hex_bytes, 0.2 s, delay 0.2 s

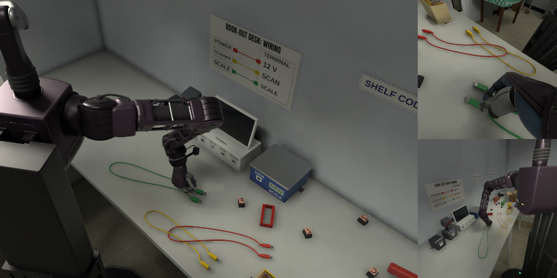R -42 1102 933, 54 83 16, -36 40 -85, 0, tips 13 31 103, 14 48 104, 5 37 62, -8 34 55, -18 33 50. Base. Camera 1139, 1 68 74, 100 -1 0

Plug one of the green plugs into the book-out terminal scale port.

7F980D81182F7FB801F098008008008008008008008008008008008007FE80080F800800800
